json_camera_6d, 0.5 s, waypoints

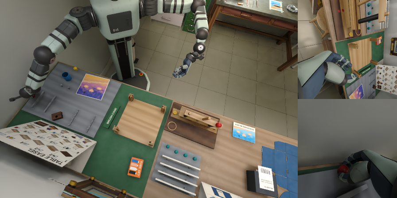R -834 -26 1009, -35 51 79, -41 -84 36, 19, tips 13 23 104, 20 55 105, 5 55 105, -9 34 52. L 164 -155 868, -88 43 -19, -17 -66 -73, 20, tips 12 -23 105, 18 -55 105, 3 -55 105, -10 -56 102. Base. Camera 962, 3 -42 -91
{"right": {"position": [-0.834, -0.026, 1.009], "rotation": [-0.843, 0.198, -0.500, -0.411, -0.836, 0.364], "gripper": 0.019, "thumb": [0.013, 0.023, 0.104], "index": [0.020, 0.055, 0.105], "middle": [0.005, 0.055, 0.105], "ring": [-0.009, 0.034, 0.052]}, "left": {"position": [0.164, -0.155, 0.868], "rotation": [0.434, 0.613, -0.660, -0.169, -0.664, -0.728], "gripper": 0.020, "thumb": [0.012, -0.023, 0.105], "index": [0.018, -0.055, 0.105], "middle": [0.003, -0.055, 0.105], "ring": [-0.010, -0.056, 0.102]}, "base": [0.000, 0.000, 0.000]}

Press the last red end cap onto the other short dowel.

{"right": {"position": [-0.832, -0.040, 0.981], "rotation": [-0.843, 0.198, -0.500, -0.412, -0.835, 0.364], "gripper": 0.004, "thumb": [0.014, 0.037, 0.100], "index": [0.019, 0.047, 0.103], "middle": [0.005, 0.048, 0.102], "ring": [-0.009, 0.035, 0.048]}, "left": {"position": [0.164, -0.155, 0.868], "rotation": [0.432, 0.610, -0.664, -0.172, -0.667, -0.725], "gripper": 0.019, "thumb": [0.012, -0.023, 0.105], "index": [0.018, -0.056, 0.105], "middle": [0.003, -0.055, 0.105], "ring": [-0.010, -0.056, 0.102]}, "base": [0.000, 0.000, 0.000]}
